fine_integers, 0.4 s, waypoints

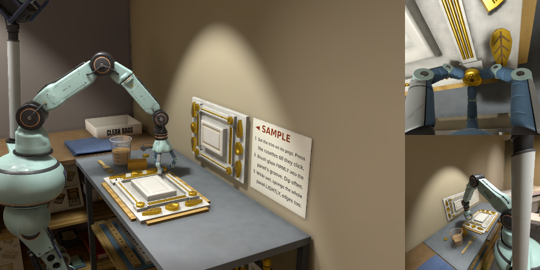R 524 -188 44, 3 -6 -100, 70 71 -2, 30, tips 0 -24 132, 20 11 132, -20 11 133. Base. Camera -225 -1932 755, 46 84 -27, 88 -48 1
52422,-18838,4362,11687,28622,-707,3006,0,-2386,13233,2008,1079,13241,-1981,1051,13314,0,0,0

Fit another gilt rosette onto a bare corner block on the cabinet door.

52405,-18841,3275,11681,28618,-705,1515,0,-2109,13114,1686,897,13137,-1658,847,13229,2,18,0
